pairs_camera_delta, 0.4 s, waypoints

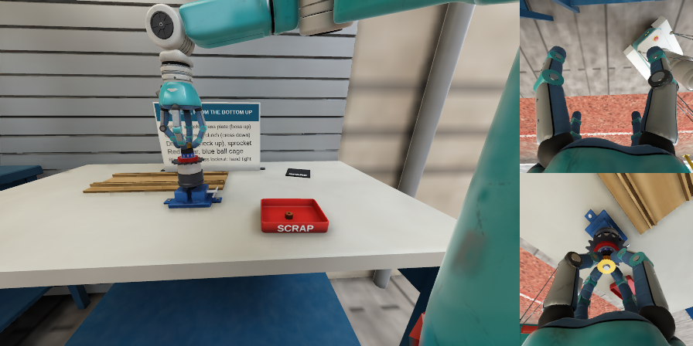R -174 -70 407, -1 95 31, 99 -2 10, 20, tips 0 -16 123, 17 0 123, 0 17 123, -17 0 122. L -456 79 30, 0 95 31, 70 -23 68, 126, tips 0 73 123, 73 0 123, 0 -73 123, -73 0 123. Base. Head -46 18. Camera 215, 0 -95 -32

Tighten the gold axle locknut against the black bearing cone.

R: position x=+0 y=+0 z=-1 rotation rx=+0.0 ry=-8.4 rz=-2.8 grip=+7 thumb thumb_x=+0 thumb_y=-4 thumb_z=+0 index index_x=+4 index_y=+0 index_z=+0 middle middle_x=+0 middle_y=+4 middle_z=+0 ring ring_x=-4 ring_y=+0 ring_z=+0 | L: position x=+0 y=+0 z=-1 rotation rx=+0.0 ry=+0.0 rz=+0.1 | base forward=+0 left=+0 turn_left=-0.1
